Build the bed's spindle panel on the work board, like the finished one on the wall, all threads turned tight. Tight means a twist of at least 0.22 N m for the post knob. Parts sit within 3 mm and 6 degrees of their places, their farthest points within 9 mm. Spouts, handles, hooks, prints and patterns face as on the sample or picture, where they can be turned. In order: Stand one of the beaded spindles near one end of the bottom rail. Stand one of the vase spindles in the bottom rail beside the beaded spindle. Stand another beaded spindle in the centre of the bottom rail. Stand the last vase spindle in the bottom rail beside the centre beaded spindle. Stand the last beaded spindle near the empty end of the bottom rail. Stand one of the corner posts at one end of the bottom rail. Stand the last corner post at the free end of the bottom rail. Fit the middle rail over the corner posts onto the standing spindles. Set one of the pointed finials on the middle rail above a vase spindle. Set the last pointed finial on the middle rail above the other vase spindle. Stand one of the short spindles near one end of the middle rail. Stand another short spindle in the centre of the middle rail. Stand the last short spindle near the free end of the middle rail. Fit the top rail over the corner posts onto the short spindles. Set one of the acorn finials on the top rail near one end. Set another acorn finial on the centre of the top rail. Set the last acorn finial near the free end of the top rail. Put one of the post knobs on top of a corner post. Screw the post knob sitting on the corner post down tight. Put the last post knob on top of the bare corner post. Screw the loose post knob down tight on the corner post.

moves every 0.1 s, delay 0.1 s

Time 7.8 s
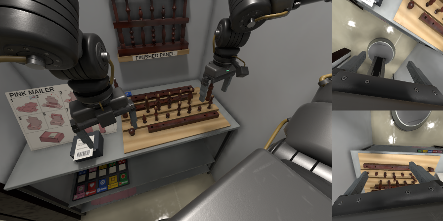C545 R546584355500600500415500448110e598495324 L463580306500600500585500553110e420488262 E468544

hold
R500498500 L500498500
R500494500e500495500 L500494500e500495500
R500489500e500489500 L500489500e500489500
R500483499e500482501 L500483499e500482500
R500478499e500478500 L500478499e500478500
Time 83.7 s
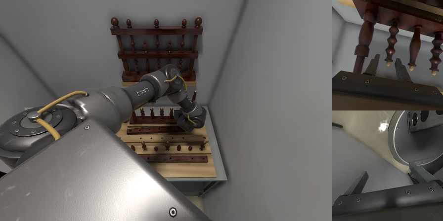C551 R550752175499600502423498564110e556629136 L525670395500550587400500500041e500581352 E539550

L500500500500500500460e495503502
L500500500500500500460
L499500500500500500465
L500500500
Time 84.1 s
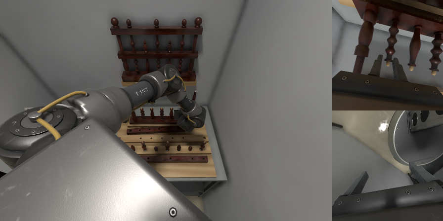C551 R550752175499600502423498564110e556629136 L525670395500550587400500500021e498582353 E539550

hold
L500501499
L500501498e496504501
hold
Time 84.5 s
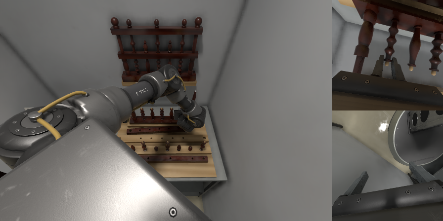C551 R550752175499600502423498564110e556629136 L525670394500549587400500500021e498583353 E539550

L500501499499499500515
hold
Le495502502
hold
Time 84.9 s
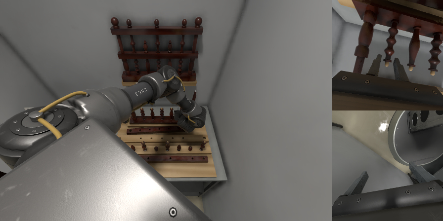C551 R550752175499600502423498564110e556629136 L525670394499550587400500499036e497584353 E539550

hold
hold
hold
L499499488497495497500
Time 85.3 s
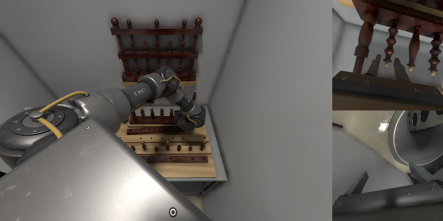C551 R550752175499600502423498564110e556629136 L525671394499550587400500499036e497584353 E539550

L497498478495490493512e512497495
L494500475493486491500e518492493
L491501480493485490500e515488495
L487505484492484490500e502492501
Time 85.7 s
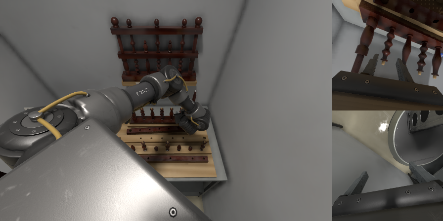C551 R550752175499600502423498564110e556629136 L523670386492558581402510483048e501582352 E539550

L484509489492483490500
L482512493491483490500
L482512496491484490500
L482512496492484490500
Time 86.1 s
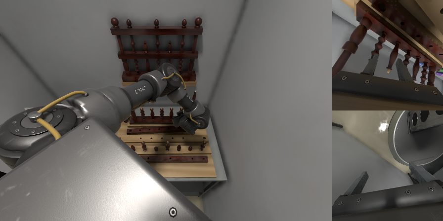C551 R550752175499600502423498564110e556629136 L517675382483569571411520459048e496581355 E539550

L483512496492484490500
L484512495492484490500
L483512496491484489500
L483513496491484489500
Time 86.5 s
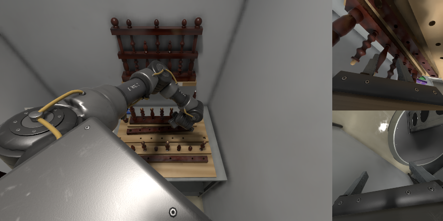C551 R550752175499600502423498564110e556629136 L510679380479579558426526438048e486582359 E539550

L483512496492484490500
L483512495492484490500
L484511495492484490500
L484511496491484490500
